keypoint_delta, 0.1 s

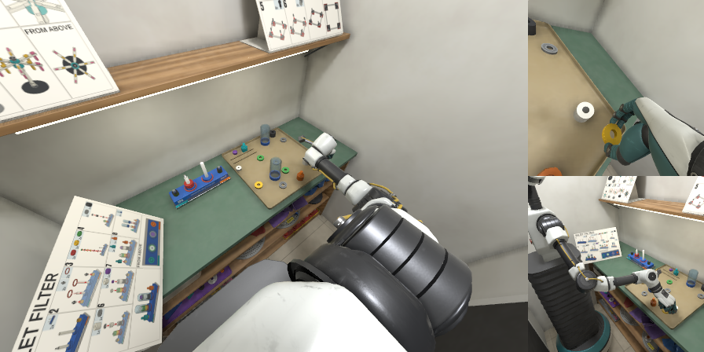R 279 645 632, 1 100 0, 52 0 86, 33, tips 15 22 125, 24 70 126, 6 70 126, -10 40 61, -21 40 55. Base. Head -38 50. Camera 720, 0 77 64, 100 0 0

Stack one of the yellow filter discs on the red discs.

R462457492511500509483501489t501506499i500497500m500496499r500500499l500501498 B500500500
